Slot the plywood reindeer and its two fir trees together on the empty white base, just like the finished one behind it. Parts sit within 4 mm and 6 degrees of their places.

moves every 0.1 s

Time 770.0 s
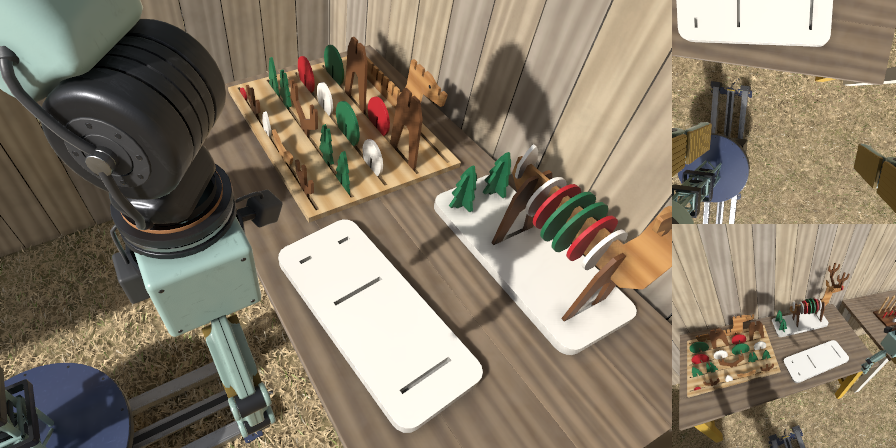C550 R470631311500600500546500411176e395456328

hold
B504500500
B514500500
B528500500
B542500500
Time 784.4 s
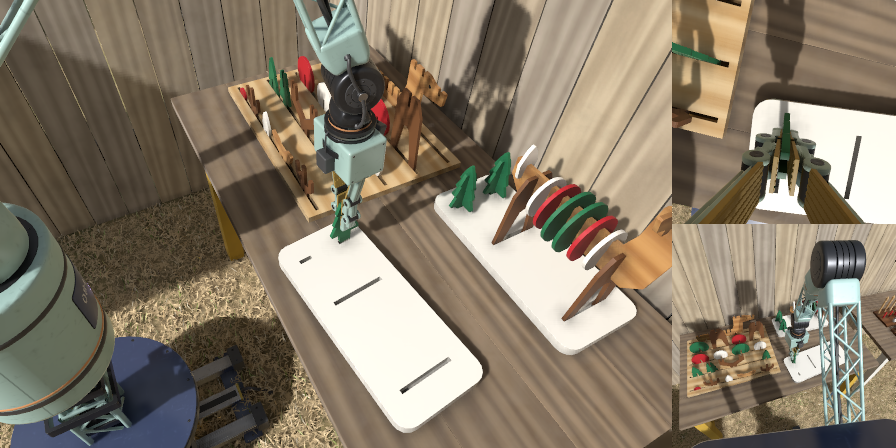C550 R507693418499600500555500416007e460502402

R500504500
R500504500
hold
hold
hold
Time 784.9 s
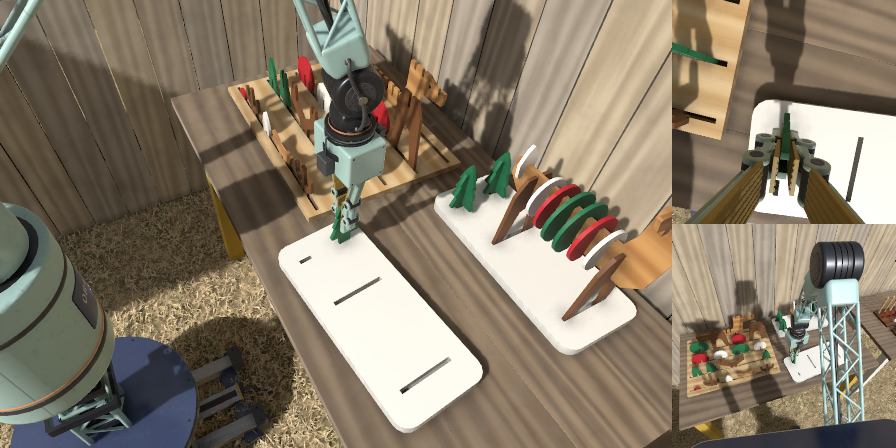C550 R507694418499600500555500416007e461503402

hold
R500503500
R500506500
R500508500
R500507500
R500505500
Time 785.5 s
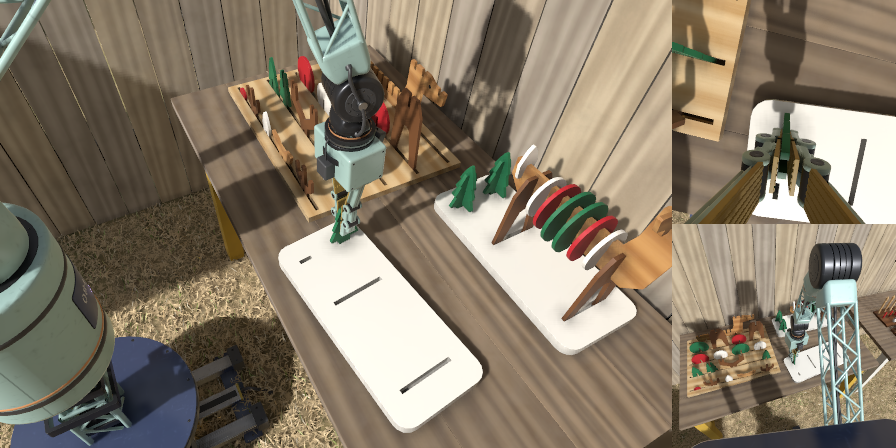C550 R507697418499600500555501416007e462505403

R500504500
hold
hold
R500501500500500500515
hold
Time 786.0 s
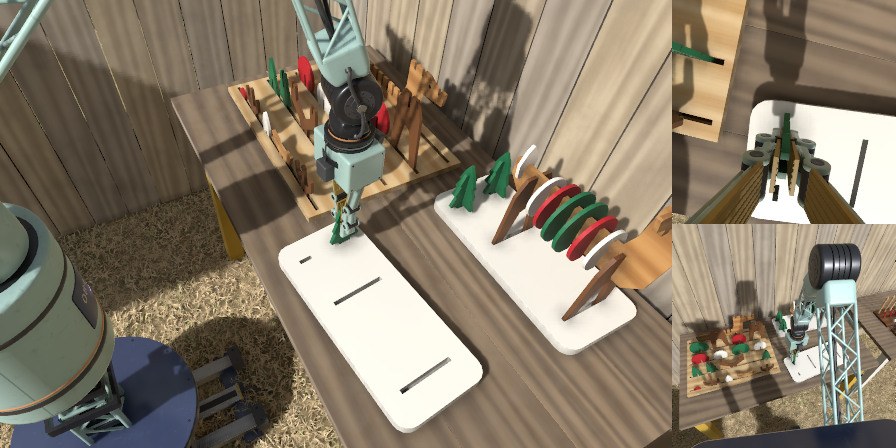C550 R507698418499600500555500416007e463505403

hold
hold
hold
hold
hold
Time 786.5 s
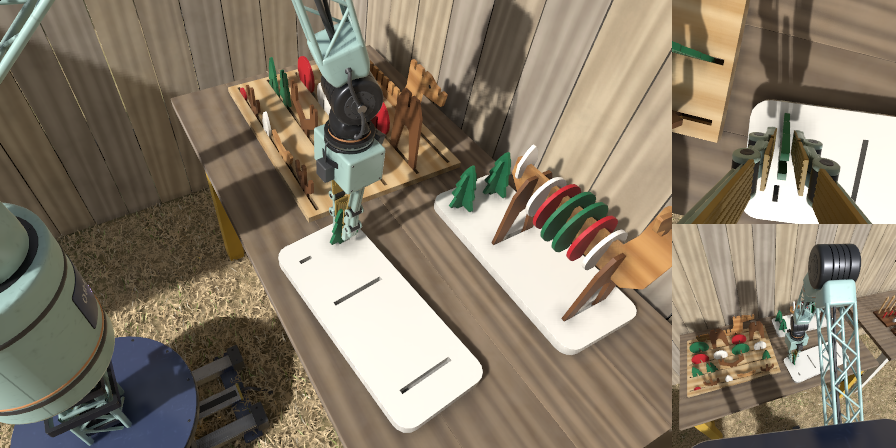C550 R507698418499600500555500416022e463505403

hold
hold
R500495500
R500489500
R500480500
R501474500
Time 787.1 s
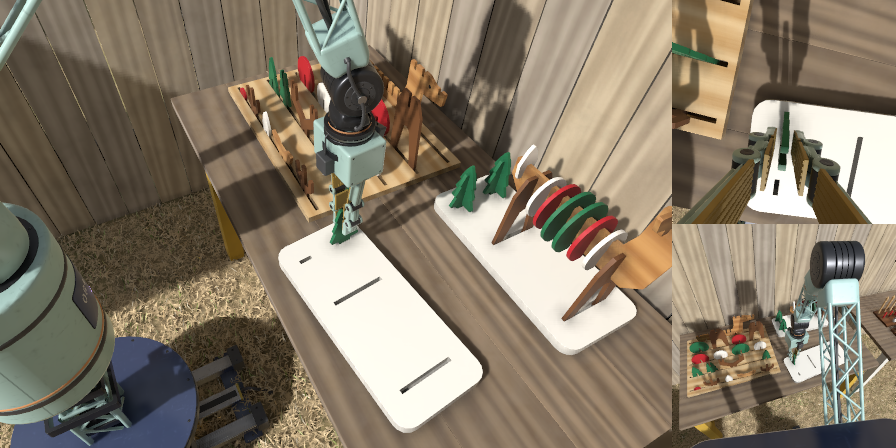C550 R507692418500600500555500416022e460502402

R500469500
R500468500
R500471500
R500475500
R501475502
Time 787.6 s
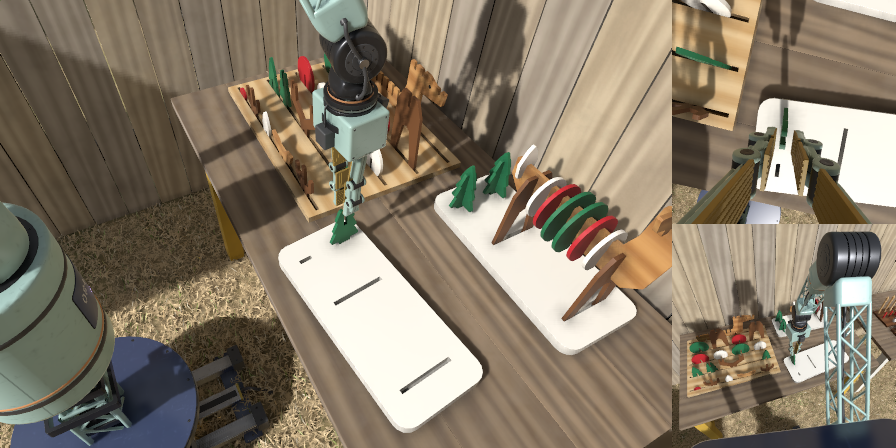C550 R508679418500600500555500416022e450493399

R500472504
R500474509500496500500
R500479513500492500500
R500486516500489501500
R500491516500487501500
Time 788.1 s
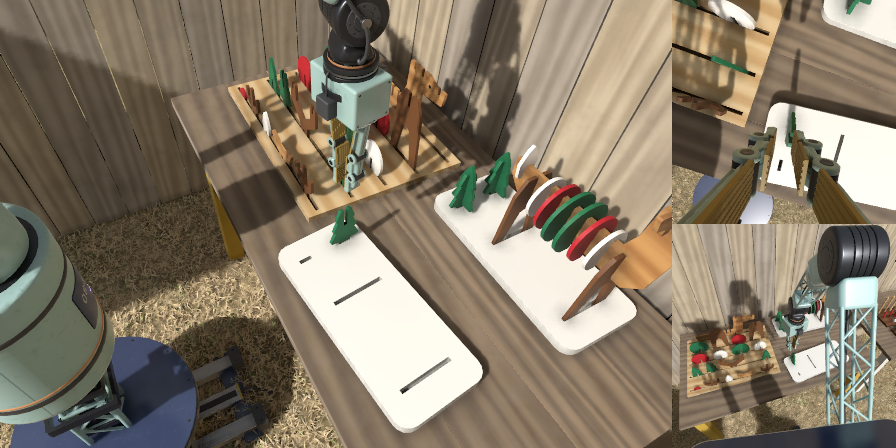C550 R507666423500600500564500424022e442487399

R500496516500485500500
R500497517500484500500
R500499518500483500500
R500501519501482500504
R500502519501481500500
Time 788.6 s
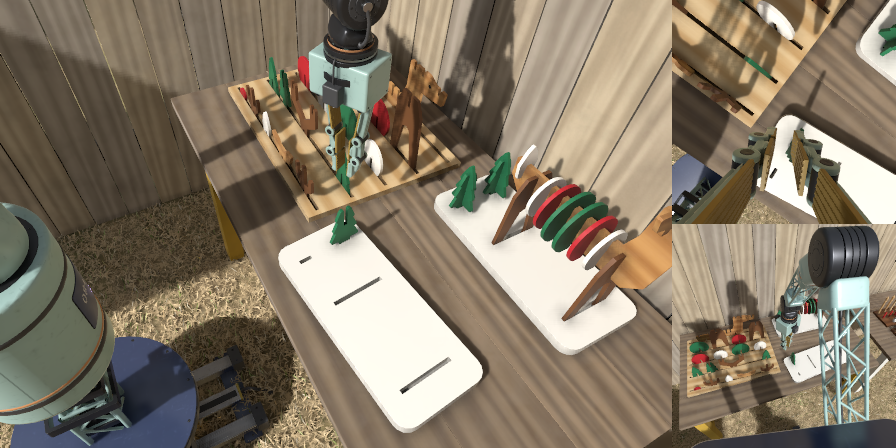C550 R507665433500600500585500447022e441487404

R500502518501480500505
R500503518500480500500
R500504518500481500500
R500505518501481500500
R500506517501481500500
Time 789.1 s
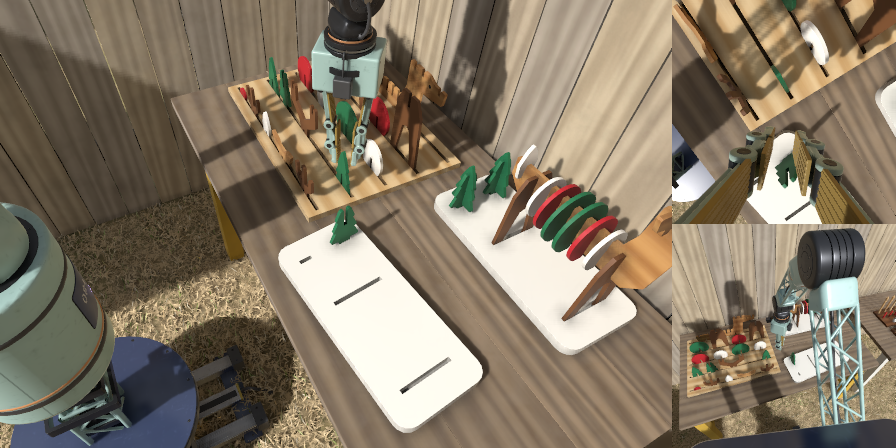C550 R507667441500600499597500477027e441490410

R500506518501481500500
R500505519501481499503
R500505518501481499500
R500505519501481500500
R500506519500481500500
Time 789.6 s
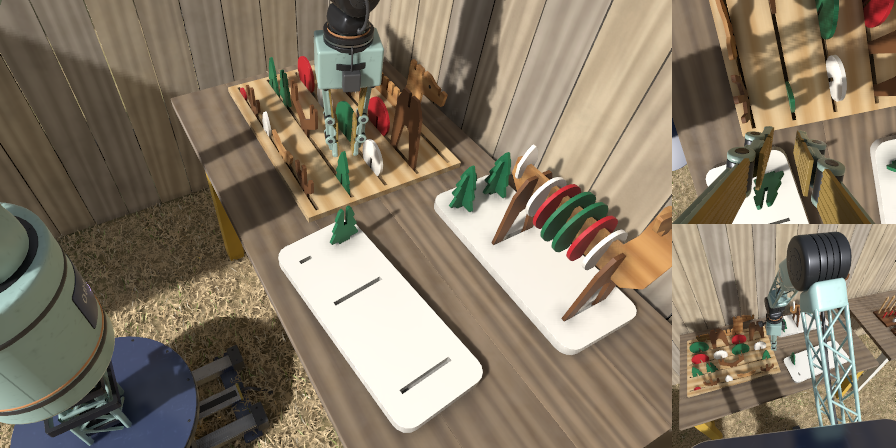C550 R507670452500600500599500516030e442493416

R500507520500481500500
R500507521501482500500
R501508519501484500500
R500510517501488500500
R499512517501492499500
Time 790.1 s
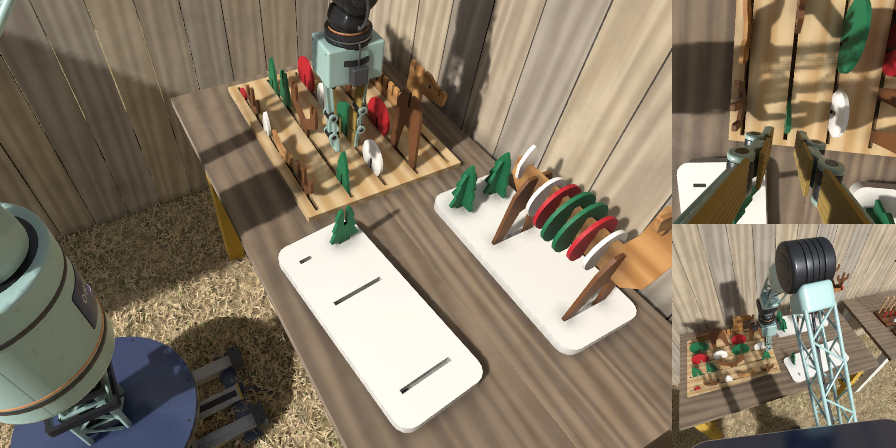C550 R507675462500600499590501543030e444497423

R500512512501496499500
R500510505
R500506501
hold
hold
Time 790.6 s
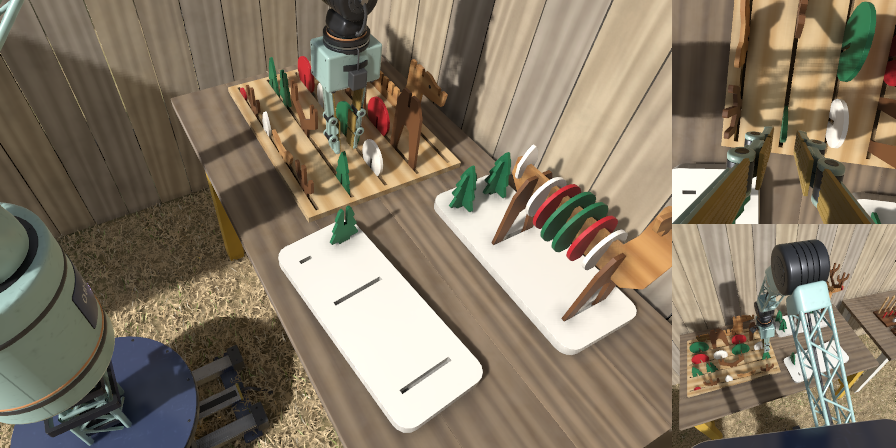C550 R507678464500600500589500545030e446500426

hold
R501505500
R501509500
R501515500
R500516500
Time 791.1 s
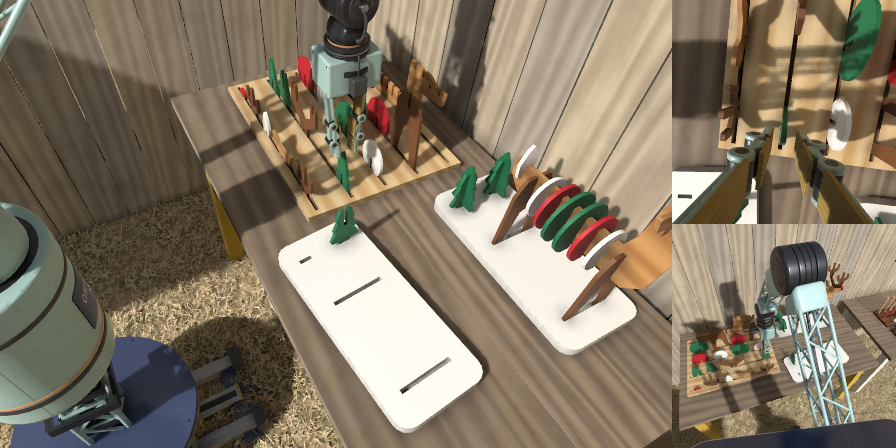C550 R507682464500600500589500545030e448502427

R500514500
R499510500
R500504500500500500500
R500501500
R500499500500500500470
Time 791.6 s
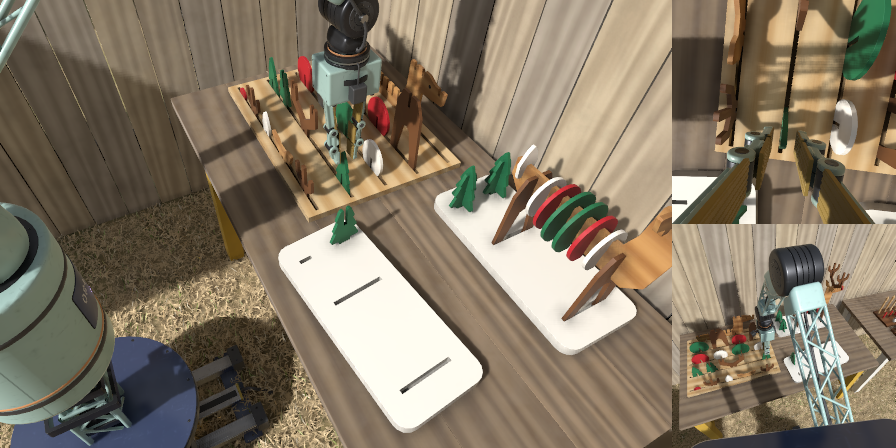C550 R507686464500600500589500545030e450504429

hold
R500500500
hold
hold
hold
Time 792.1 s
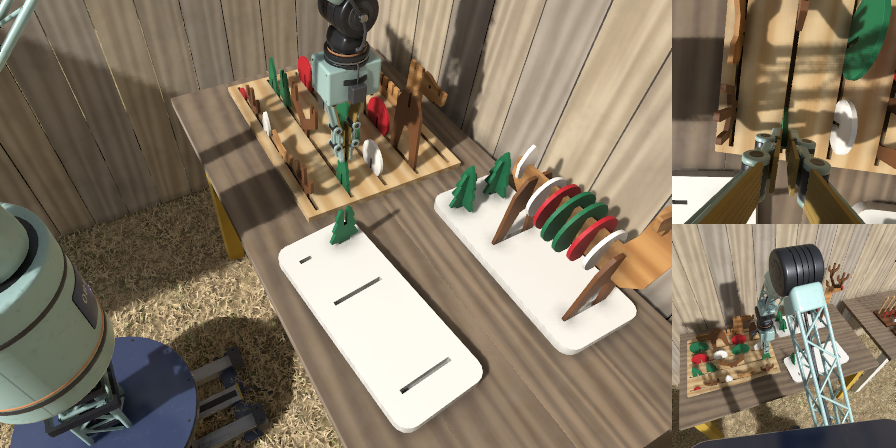C550 R507686464500600500589500545007e450504429

R500499500
R500495500
R500490500
R500486500
R500485500
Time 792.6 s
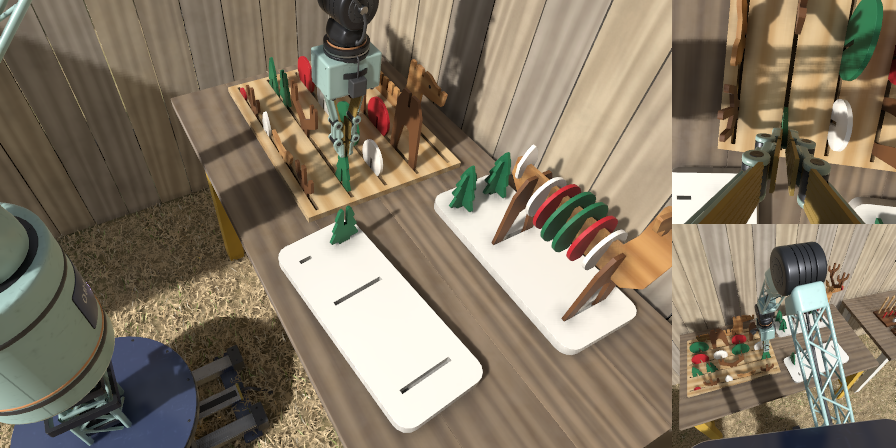C550 R507681464500600500589499545007e448502428

R500488500
R500492500
R501496500
hold
R500500500
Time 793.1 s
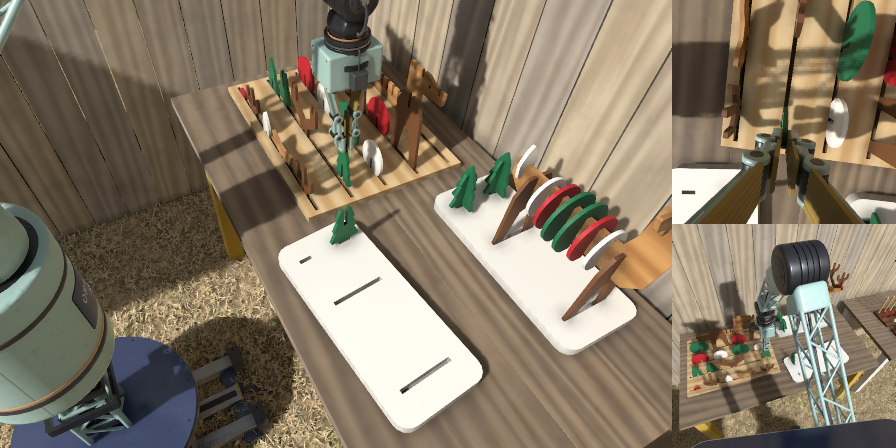C550 R507678464500600500589500545007e446500426

hold
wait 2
R500494497
R500487492
R500481484
R500479477500499500500
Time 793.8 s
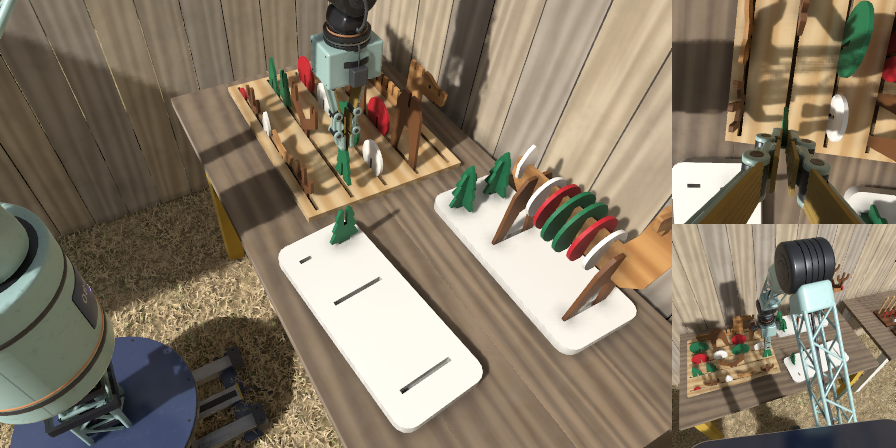C550 R507674461501600500589499545007e444497423

R499475471500498501500
R499471465499497501500
R500468461499497501500
R500467460499497501500
R499467459499496500500
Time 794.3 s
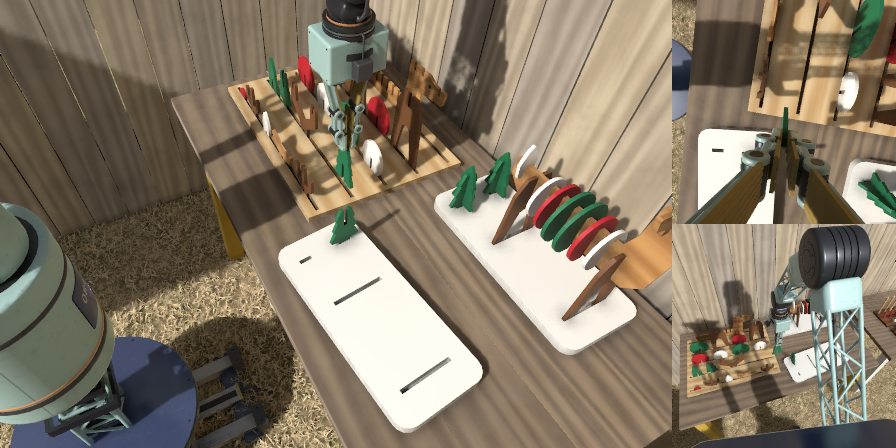C550 R507659443500600502587499549007e436486408

R499468459498496500500
R499473460498497501500
R500480463498497501500
R501490468
R501498474499499500500
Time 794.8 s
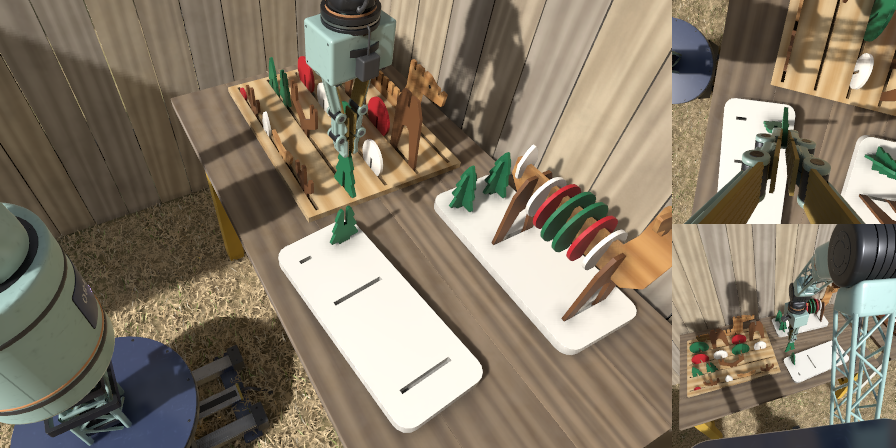C550 R507647425500600502584499554007e428478394

R501509482
R500515489
R500516495
R500511498
R500505500
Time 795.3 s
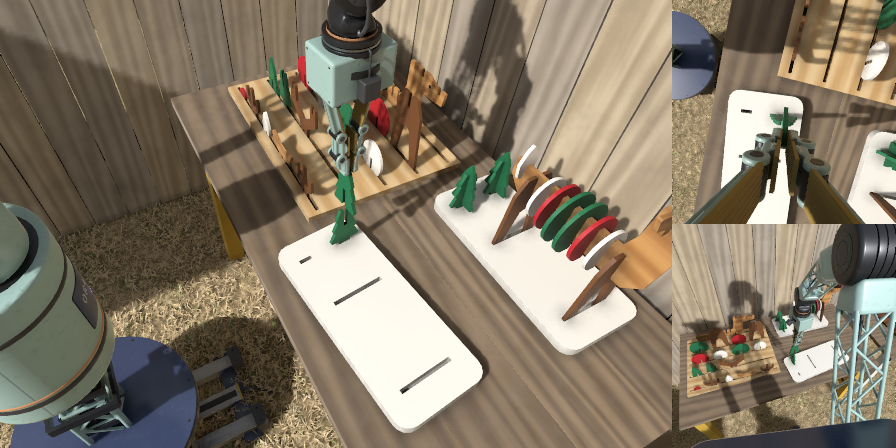C550 R507652418500600501584499554007e432479393

hold
hold
hold
R500503499
R500506499
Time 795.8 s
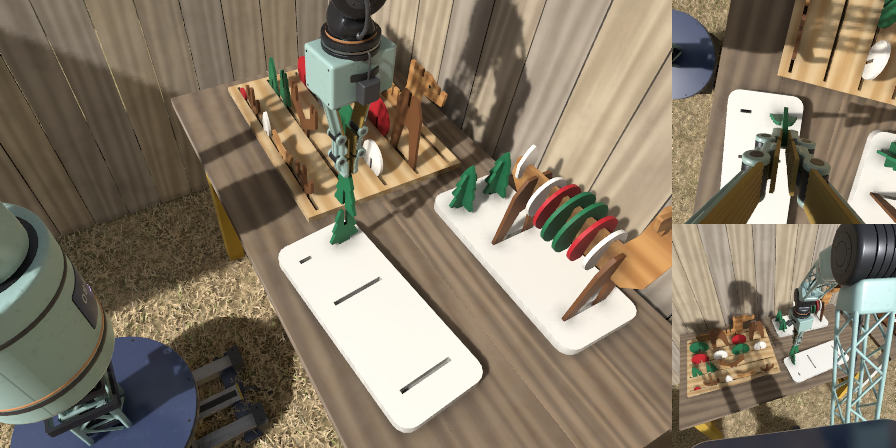C550 R507653417500600501584499554007e432480393

R500510500
R500512500
R500516500
R500519500
R500520500
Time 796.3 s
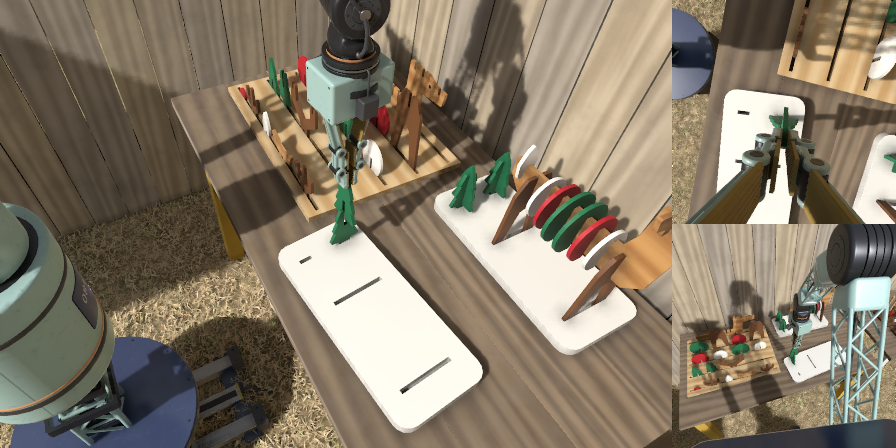C550 R507661417500600501584499554007e437483395

R500520500
R500520500
R500520500
R500520500
R500520500
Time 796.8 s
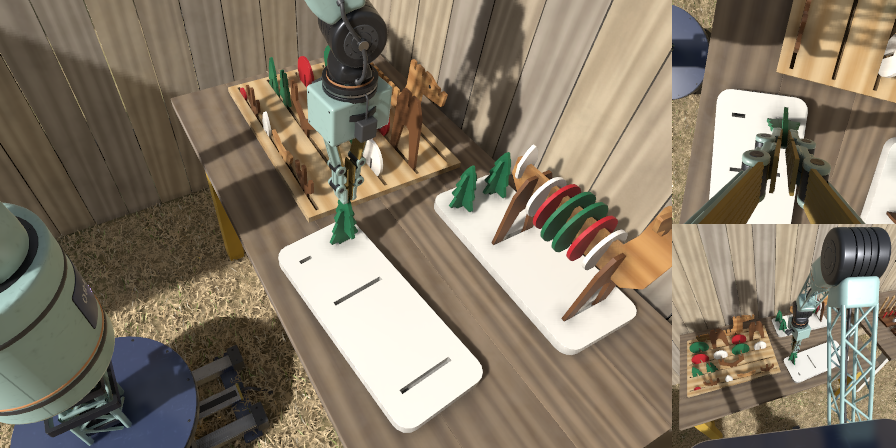C550 R507672417500600501584500554007e445488397

R500518500
R500516500
R500512500
R500508500
hold
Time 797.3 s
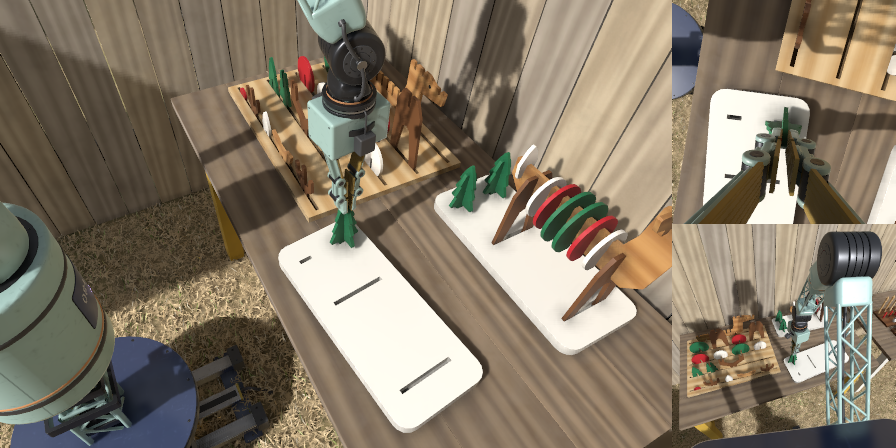C550 R507679417500600501584499554007e450492399

R499501500
hold
hold
R501501500500500500510
hold
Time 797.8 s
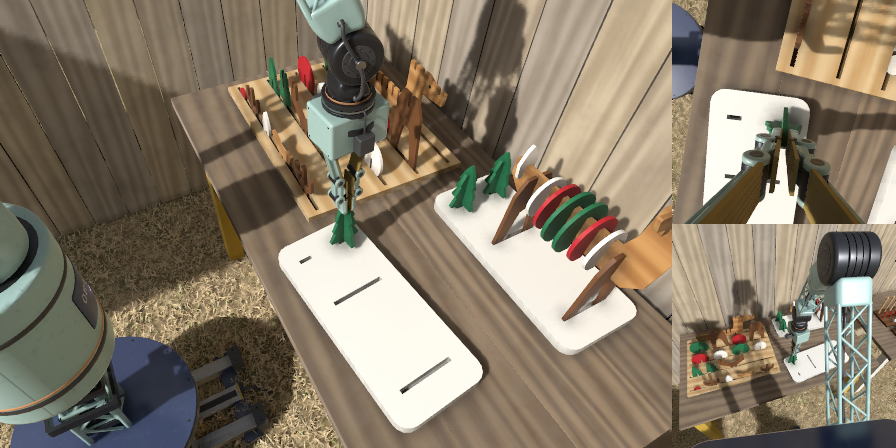C550 R507679417501600501584499554011e450492399

R500501500
hold
hold
hold
R500495500
R500489500
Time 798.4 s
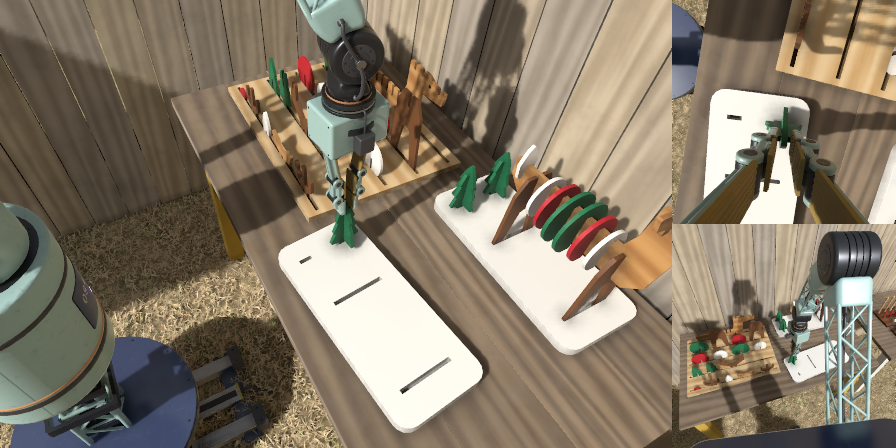C550 R507678417501600501584499554017e449492399

R500484500
R500481500
R500476502
R498472505
R495472514
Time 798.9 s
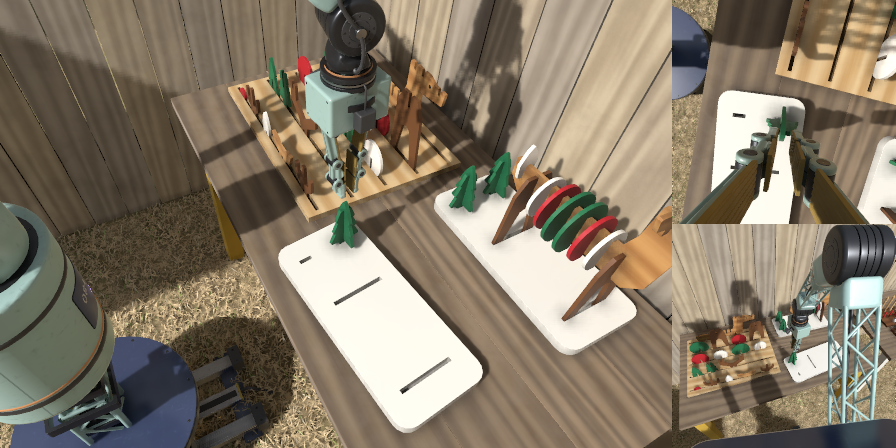C550 R507667418501600501584499554017e441486397

R492473524
R489478537500501501500
R487483546
R485491551500501501500
R484496553500501501503
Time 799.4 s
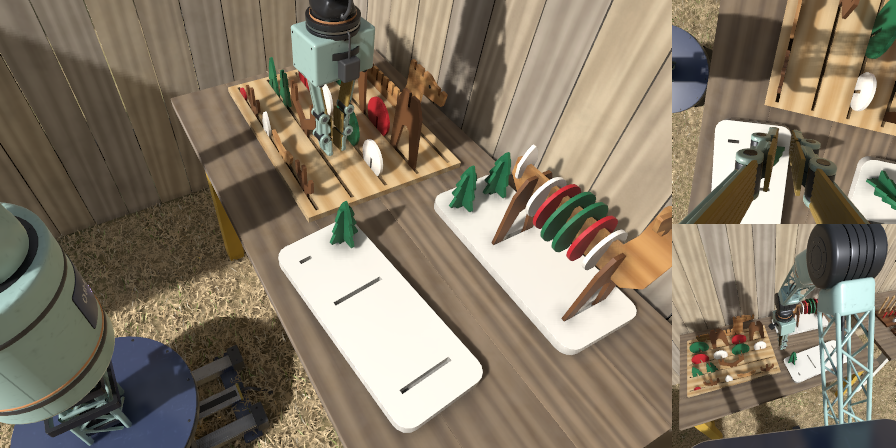C550 R500656440501600500585500553017e431482405

R484500553501501501500
R484502554501502500506
R483503554
R483504555502501501503
R483504554502501501500
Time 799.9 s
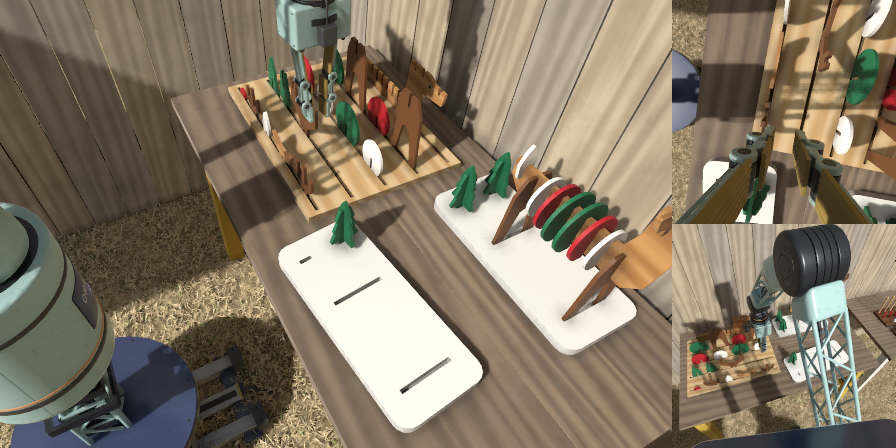C550 R491657468501600499586500551027e427485421

R484503553502502501503
R483503554
R484504553502502501500
R484504554
R484503554502502500500
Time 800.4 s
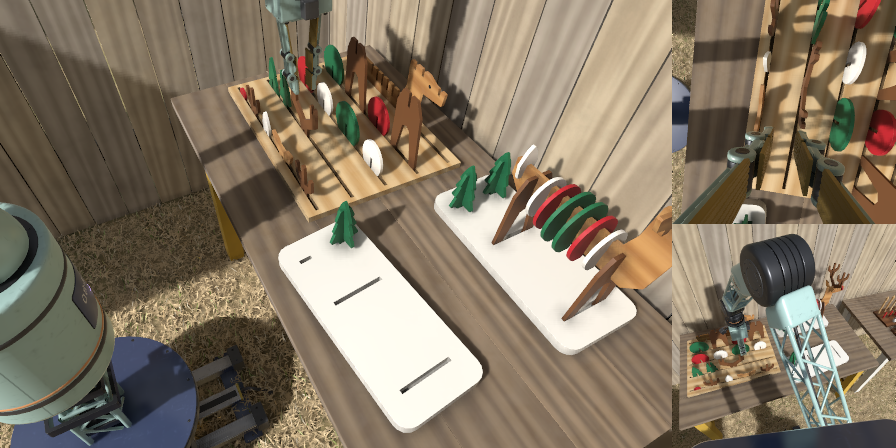C550 R482659497500600499588501548030e423490437

R484504554
R484504554502501500500
R484505554502501501500
R483506554502501501500
R484509552502501500500
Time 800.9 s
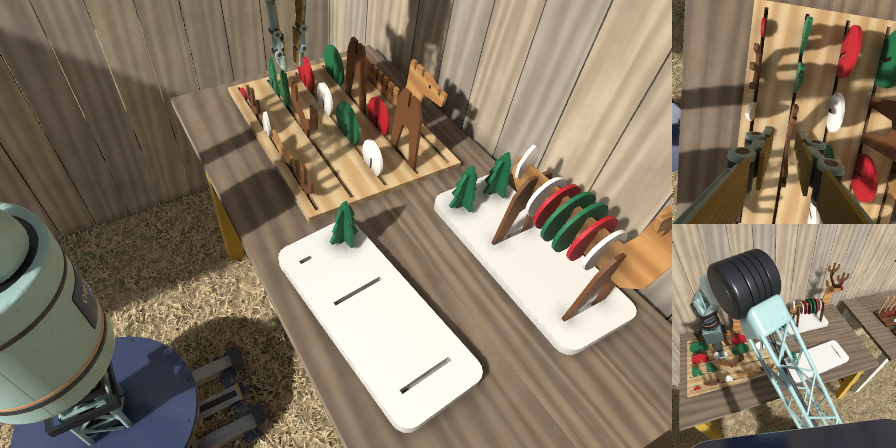C550 R473661524500600498589501546030e419498453

R485513551502501500500
R486519546502501500500
R489523539
R492526527
R496526516502500500500
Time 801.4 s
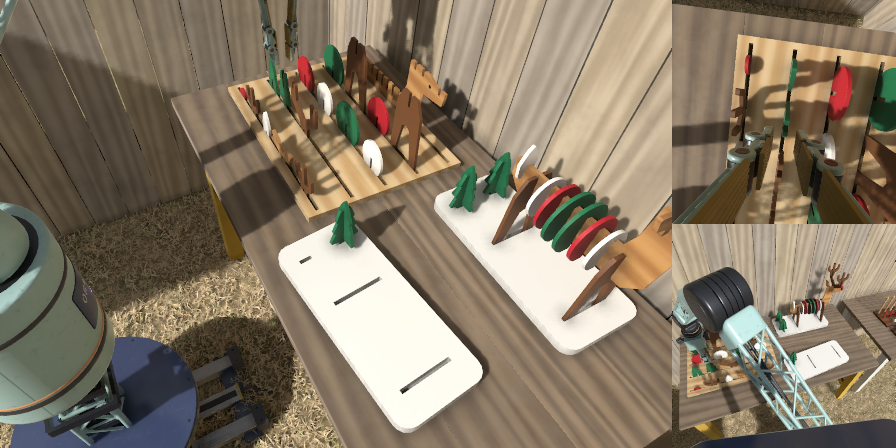C550 R466671544500600498589501545030e417510469

R499521506
R501515502
hold
R500502500
hold
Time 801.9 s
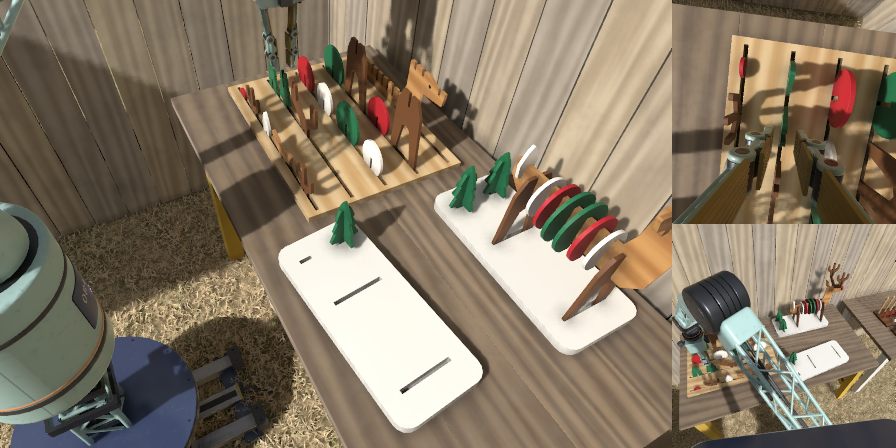C550 R466676545500600500589500545030e419513472

hold
R500507499
R500515499
R500527500
R500534500
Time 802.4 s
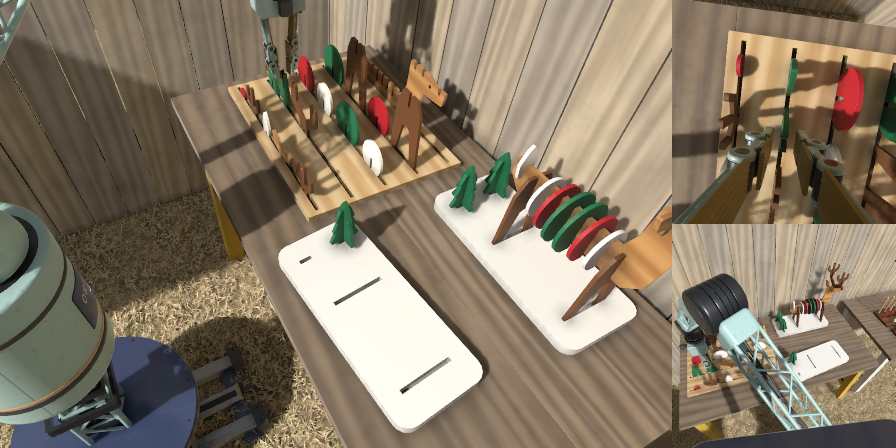C550 R466684545500600500589500545030e420516474

R500537500
R500534500
R500525500
R500516500
R500507500
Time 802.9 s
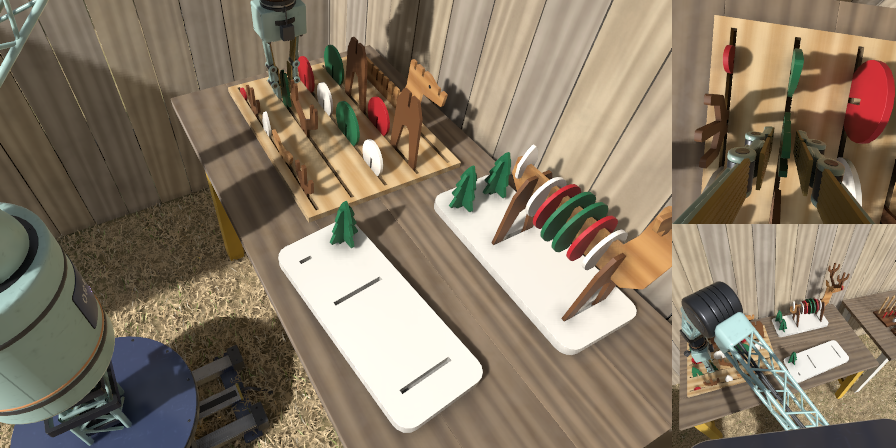C550 R466698545500600500589500545030e424525480

hold
hold
R500499500500500500470
hold
hold
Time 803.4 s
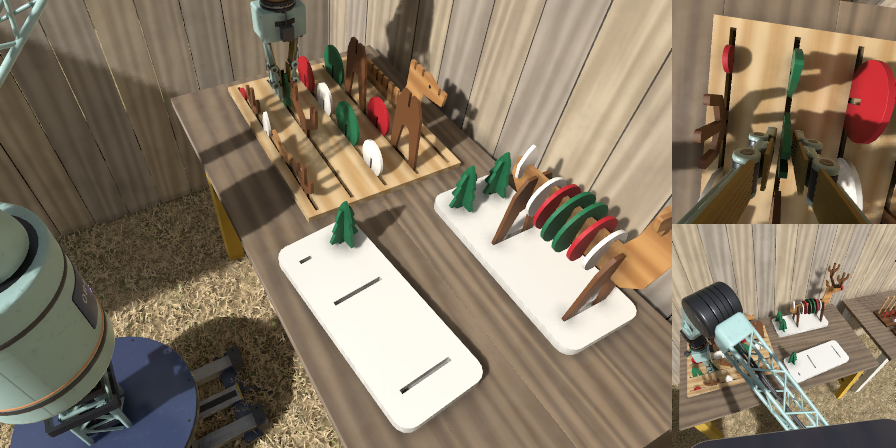C550 R466698545500600500589500545022e424525480

hold
hold
hold
hold
R500495500
R500490500
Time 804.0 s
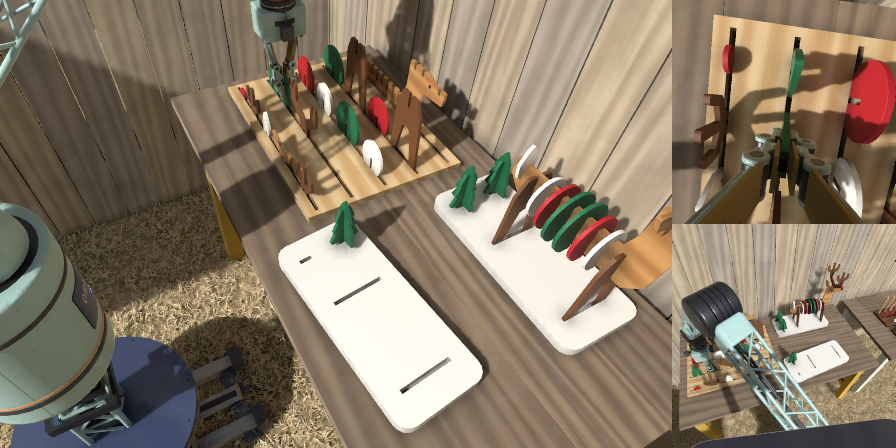C550 R466698545500600500589500545007e423525479

R500485500
R500485500
R500488500
R500492500
R500496500
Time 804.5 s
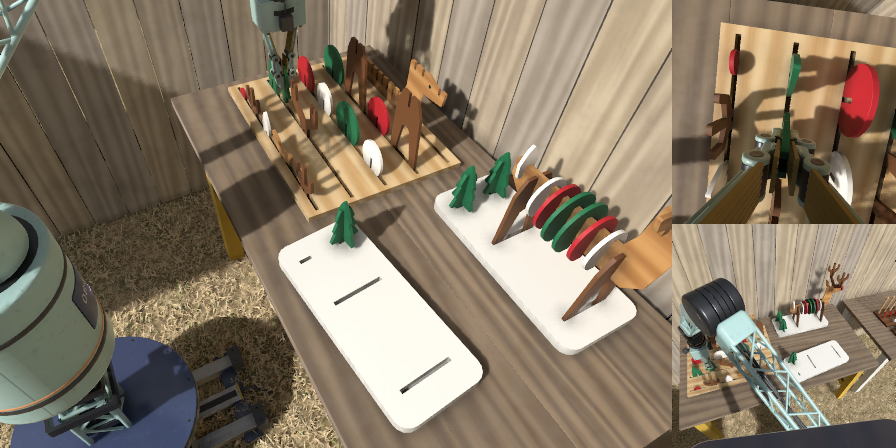C550 R466691545500600500589500545007e422521477

hold
hold
hold
R500492500
R500483500
R500471500
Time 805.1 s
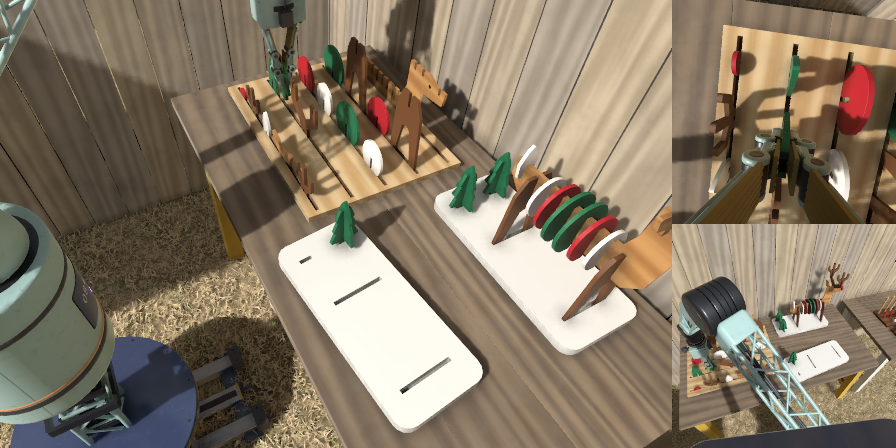C550 R466687545500600500589500545007e421519476

R500464500
R500456499
R501450497
R501450490499501501500
R502455481499503501500
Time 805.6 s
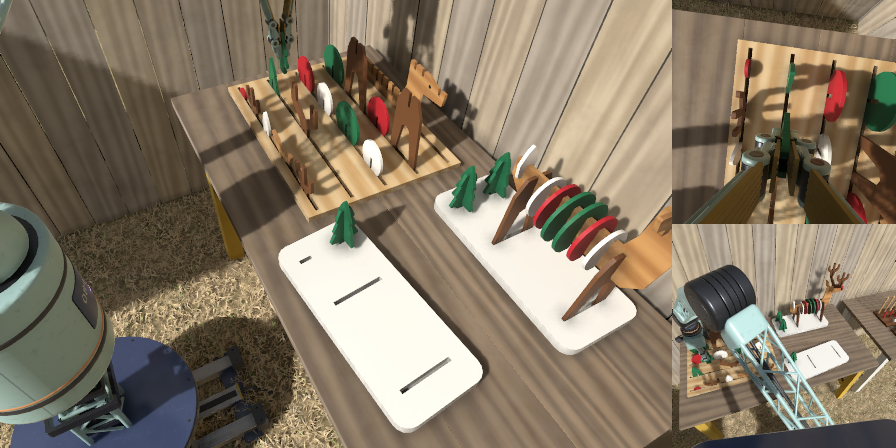C550 R466664544501600500590499545007e416506466

R504464470499506501500
R505472461499509501500
R506483453499513501500
R507491447499515500500
R508500444499516500500
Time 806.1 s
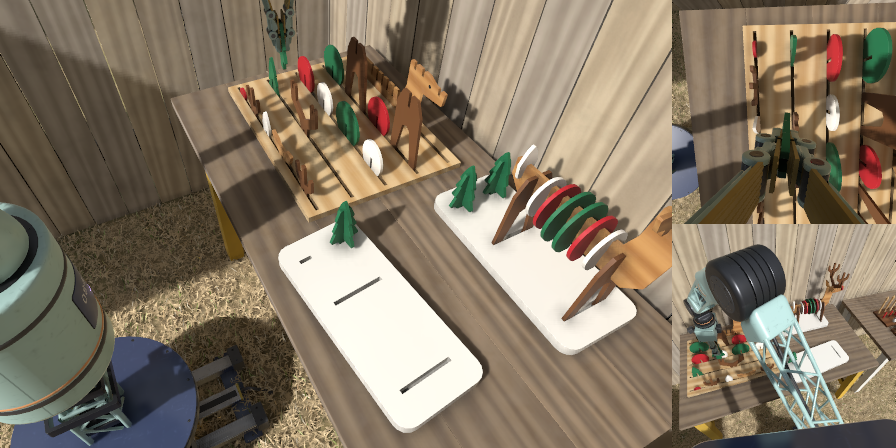C550 R469651523500600502596499527007e413492449

R507505443498517501500
R508510444498518501500
R508513445498518501500
R507515445498519500500
R507516446498519500500
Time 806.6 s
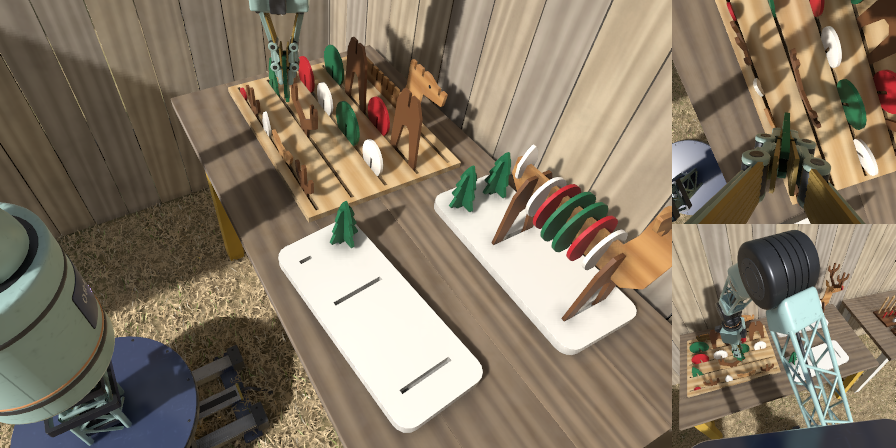C550 R474656493500600502600501495007e417486434

R507517446498519500500
R507516446498519500500
R507516445498519500500
R507516445498519500500
R508517446498519500500
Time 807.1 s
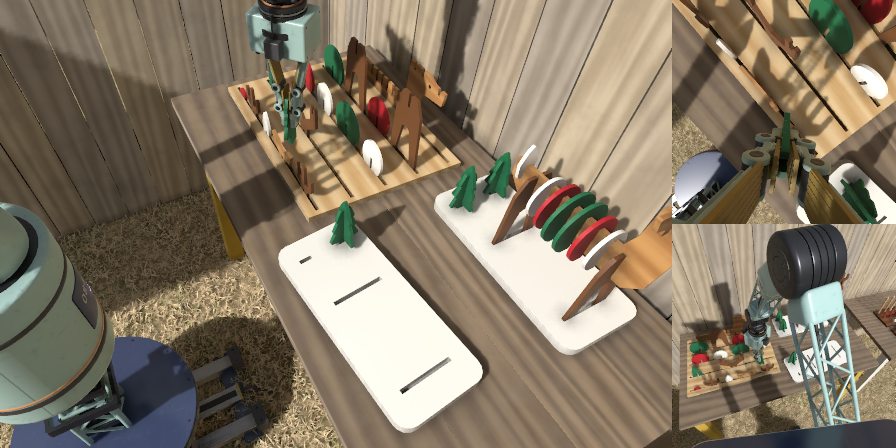C550 R477665465499600502592501461007e424484422

R507517447498518500500
R507517446498518500500
R507517445498518500500
R507517445498517500500
R508516446498516500500
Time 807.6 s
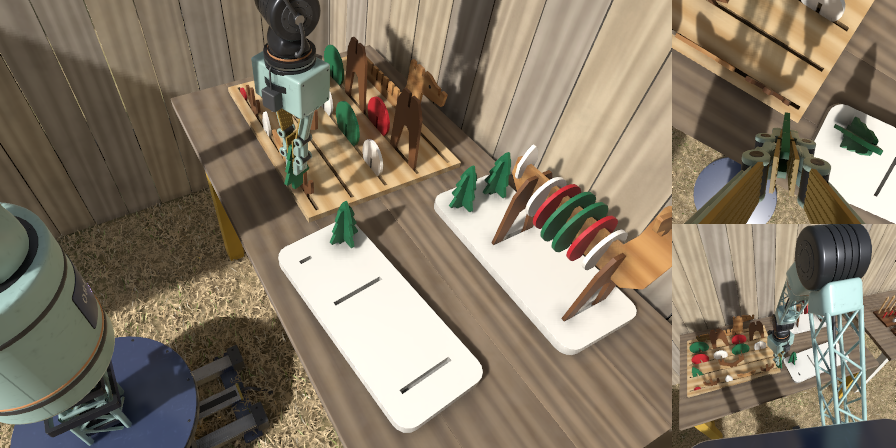C550 R481673439499600502576502436007e433484410

R508517446498516500500
R507518446498515500500
R507519451498512499500
R506520456497509499500
R504521466497505500500
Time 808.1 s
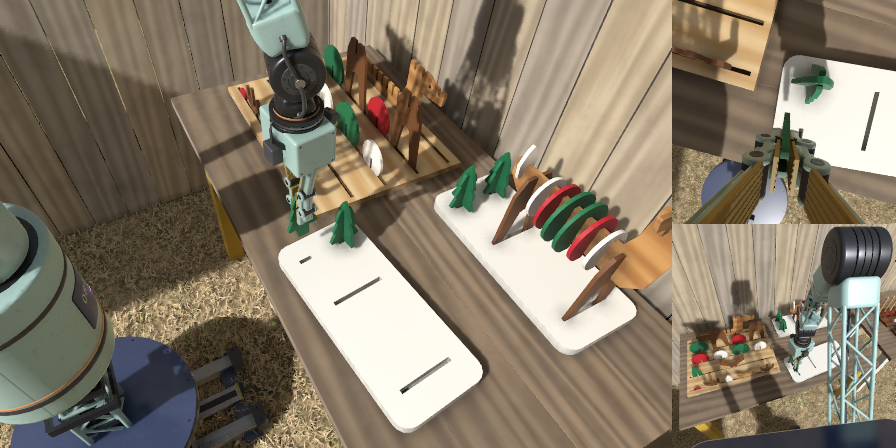C550 R485683410499600502556502418007e445488396

R503522477498502500500
R502519488
R501514495
R500508499
R500505500
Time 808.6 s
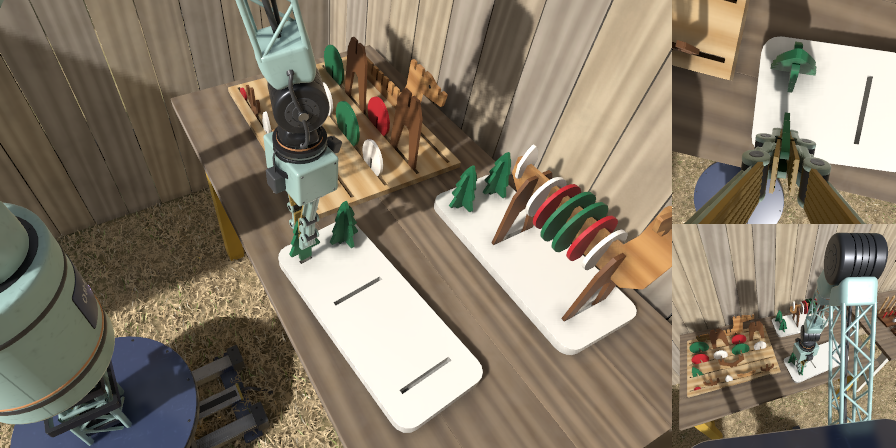C550 R486691404499600501555501416007e453494394

R500503500
R500502500
R500502500
hold
hold
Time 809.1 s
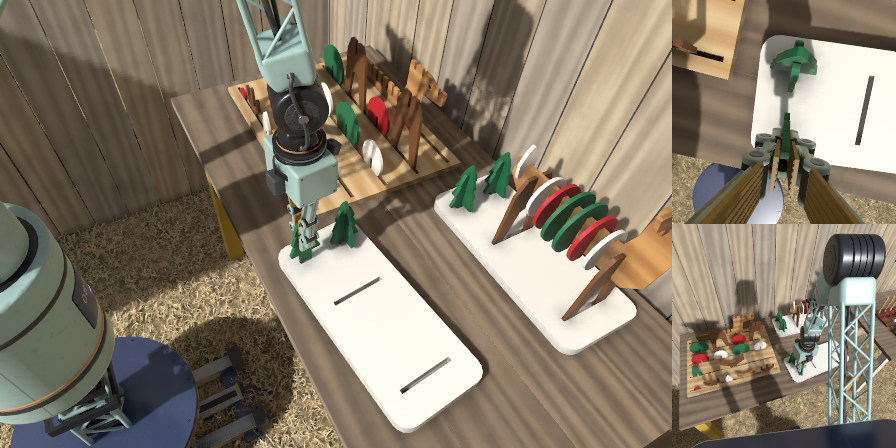C550 R486692404499600501555501417007e454495394

hold
R500502500
R500504500
R500504500
R500504500
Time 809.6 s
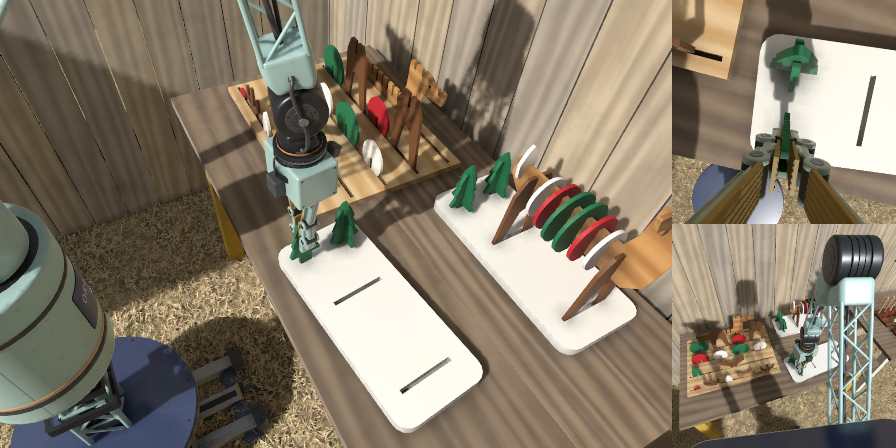C550 R486694404499600501555501416007e455496395

hold
hold
hold
hold
R500503500
R500506500
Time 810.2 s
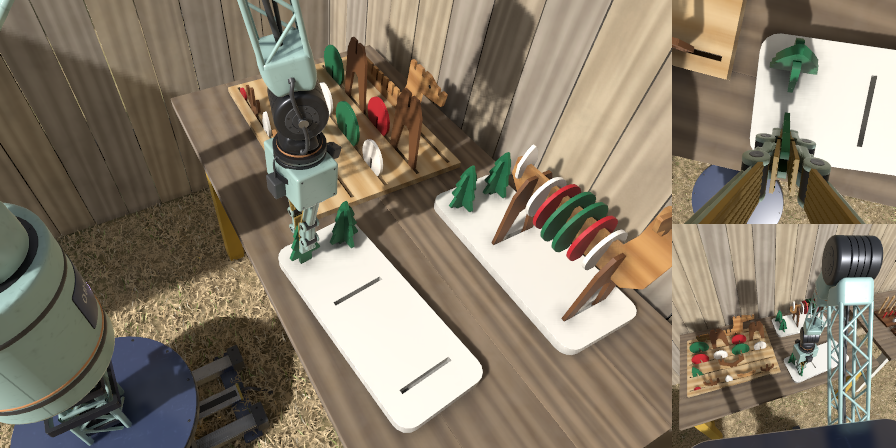C550 R486694404499600501555501417007e456496395

R500508500
R500507500
R500506500
R500504500
hold
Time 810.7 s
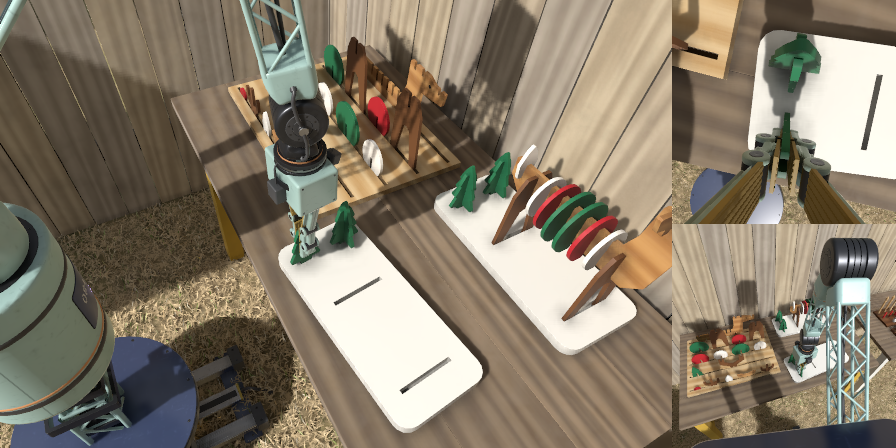C550 R486698404499600501555501416007e458499396

R500501500
hold
hold
R500501500500500500515
hold
hold
